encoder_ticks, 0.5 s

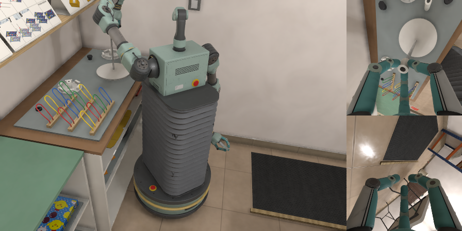R joints 18 28 -127 64 -139 76 10, -90 -396 356, -62 -54 -57, -38 -43 82, 22, tips 0 -19 146, 16 10 147, -16 10 147. L joints 124 15 -110 65 -117 126 -91, 586 165 1072, 11 25 -96, 2 -97 -25, 20, tips 0 17 146, 15 -9 146, -16 -9 146. Torso joints 241. Base. Camera -1172 782 1781, 67 -43 -60, -51 -86 5
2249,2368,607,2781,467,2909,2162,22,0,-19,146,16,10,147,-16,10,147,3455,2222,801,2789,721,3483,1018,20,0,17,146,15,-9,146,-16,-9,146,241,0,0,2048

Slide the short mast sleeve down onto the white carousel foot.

2249,2368,607,2780,467,2909,2162,22,0,-19,146,17,10,147,-17,10,147,3445,2230,807,2808,718,3471,1039,4,0,14,145,9,-7,143,-9,-6,143,241,0,0,2048
